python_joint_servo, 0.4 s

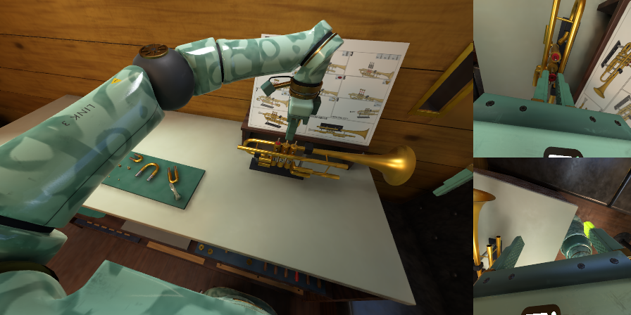R joints 90 79 -66 125 -130 134 -122, 360 -361 240, -1 0 -100, -87 -50 1, 110. L joints 105 -2 -93 57 -118 112 -67, 543 -35 216, -1 0 -100, 100 0 -1, 14. Torso joints 329. Base. Head 15 48. Camera 145 19 524, 65 17 -74, 26 -97 0
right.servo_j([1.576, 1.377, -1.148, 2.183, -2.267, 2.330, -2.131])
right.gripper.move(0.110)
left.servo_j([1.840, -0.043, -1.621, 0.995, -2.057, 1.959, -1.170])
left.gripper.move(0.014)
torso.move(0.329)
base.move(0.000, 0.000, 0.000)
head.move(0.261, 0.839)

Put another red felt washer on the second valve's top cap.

right.servo_j([1.576, 1.376, -1.148, 2.182, -2.267, 2.331, -2.130])
left.servo_j([1.828, -0.039, -1.620, 1.000, -2.062, 1.943, -1.161])
left.gripper.move(0.009)
head.move(0.258, 0.839)
